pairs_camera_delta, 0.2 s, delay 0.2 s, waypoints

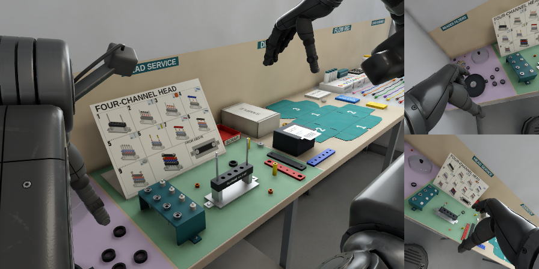R 190 -154 629, 4 90 43, -65 -30 70, 96, tips 15 -12 123, 21 106 124, 4 106 125, -13 107 122, -28 104 102. L -169 85 387, 17 79 59, 78 25 -57, 71, tips 15 12 123, 15 -104 124, 6 -44 74, -10 -40 66, -22 -39 60. Base. Camera 1390, -4 -90 -43

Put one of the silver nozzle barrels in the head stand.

R: position x=+0 y=+0 z=+0 | L: position x=-10 y=+18 z=+16 rotation rx=+2.1 ry=+1.7 rz=-2.4 grip=-1 thumb thumb_x=+0 thumb_y=+0 thumb_z=+0 index index_x=+1 index_y=-2 index_z=+0 middle middle_x=+0 middle_y=+0 middle_z=+0 ring ring_x=+0 ring_y=+0 ring_z=+0 little little_x=+0 little_y=+0 little_z=+0 | base forward=+0 left=+0 turn_left=+0.0
